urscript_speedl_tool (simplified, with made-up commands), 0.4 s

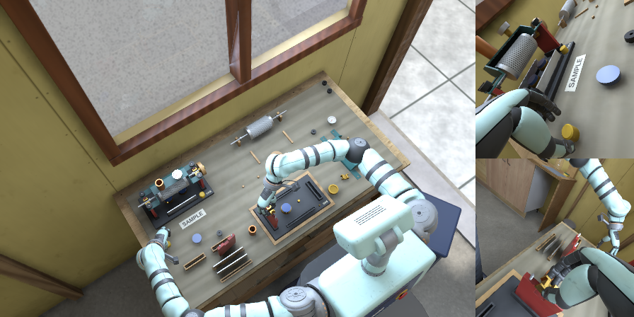R 81 1456 496, 25 96 -13, -78 11 -62, 8, tips 13 30 104, 19 51 105, 6 51 104. L -307 1561 410, 0 100 0, -1 0 -100, 40, tips 13 -13 105, 20 -65 105, 5 -66 105. Base. Camera 1609, -2 90 44, 100 3 0

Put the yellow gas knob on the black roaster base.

right: speedl(in_tool([0.001, 0.001, 0.003, 0.00, 0.00, 0.00]), a=5)
right: rq_move(255)
right: set_thumb([0.000, 0.000, 0.000])
right: set_index([0.000, 0.000, 0.000])
right: set_middle([0.000, 0.000, 0.000])
left: speedl(in_tool([-0.001, 0.000, 0.006, 0.00, 0.00, 0.00]), a=5)
left: rq_move(159)
left: set_thumb([0.000, -0.011, 0.000])
left: set_index([0.000, 0.013, 0.000])
left: set_middle([0.000, 0.013, 0.000])
set_base([0.000, 0.000, 0.000])
